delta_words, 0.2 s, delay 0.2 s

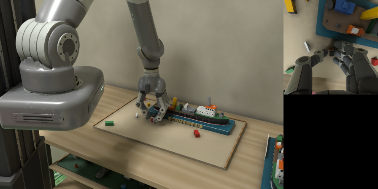R 52 526 1038, 6 100 -1, 94 -6 -33, 20, tips 0 -22 176, 30 19 178, 0 21 178, -30 19 178. Base. Camera 567, 0 39 92, 100 -1 0

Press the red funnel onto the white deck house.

R up 4 close 1t500500500i500500500m500499500r500500500 B500500500
